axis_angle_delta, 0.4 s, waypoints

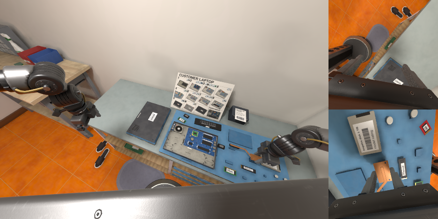R 279 -567 897, 1 0 -100, -90 43 -1, 37. L 440 338 1091, 0 0 -100, 100 0 0, 110. Base. Camera 125 -15 1583, 62 -3 -78, -5 -100 -1

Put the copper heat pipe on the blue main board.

right position: 7.4 12.1 0.8; rotation: 0.30 0.35 0.89 0.5; gripper: 2.8
left position: 0.0 0.1 0.0; rotation: -0.97 0.18 0.15 0.1
base: 0.0 0.0 0.0
